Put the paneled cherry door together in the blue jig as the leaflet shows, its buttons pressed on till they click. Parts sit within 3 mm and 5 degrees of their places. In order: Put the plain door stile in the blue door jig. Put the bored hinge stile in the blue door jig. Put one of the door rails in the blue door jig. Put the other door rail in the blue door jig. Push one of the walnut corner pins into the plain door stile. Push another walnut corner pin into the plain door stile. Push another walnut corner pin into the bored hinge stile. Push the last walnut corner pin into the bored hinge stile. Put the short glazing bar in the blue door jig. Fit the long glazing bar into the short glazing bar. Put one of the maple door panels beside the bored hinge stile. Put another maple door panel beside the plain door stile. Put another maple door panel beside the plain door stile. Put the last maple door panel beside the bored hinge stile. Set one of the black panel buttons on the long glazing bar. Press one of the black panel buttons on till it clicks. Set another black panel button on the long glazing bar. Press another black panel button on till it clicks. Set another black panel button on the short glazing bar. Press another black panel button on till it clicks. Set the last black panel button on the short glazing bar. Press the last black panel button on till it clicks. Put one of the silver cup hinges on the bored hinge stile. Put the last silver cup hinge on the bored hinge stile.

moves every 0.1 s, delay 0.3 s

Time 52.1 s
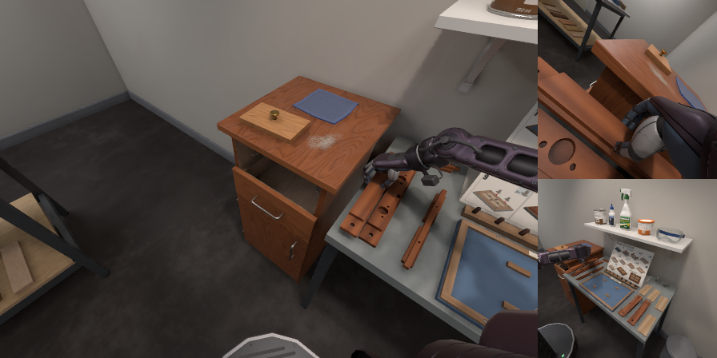C548 R578612349500600500422500563025t512522605i520560605m505560605r492533550l482533545e608549273

R529496446500474500500
R527499445499472500500
R526500446499472500500r500501499l500501499
R521499456499477500500e503498480
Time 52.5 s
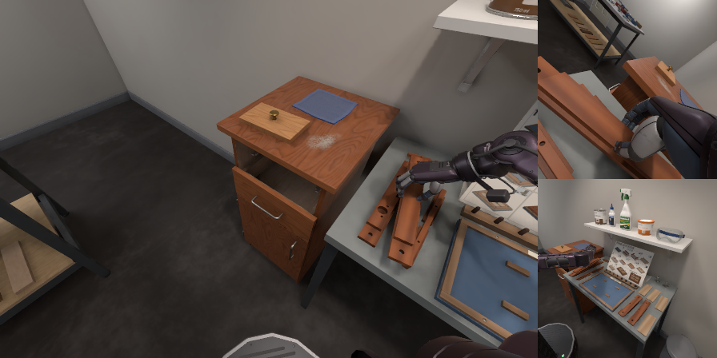C548 R591607330499600501409499541024t513523605i520560605m505560605r492534548l482534544e613553257

R516499467500483500500
R512500474499487499500
R511500476499488499500
R512499475499487500500r499501499
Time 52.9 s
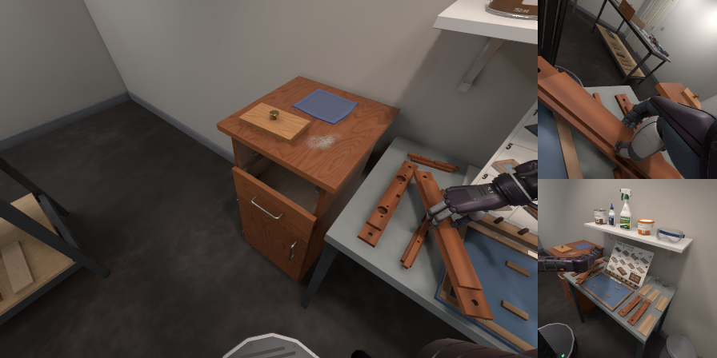C548 R599607312499600500401499512024t513523605i520560605m505560605r492535548l482535543e614554248

R514499471500485500500e497460500
R516500467500483500500e495459502
R517500463500481499500e493460503
R522499456499477500500e491461505
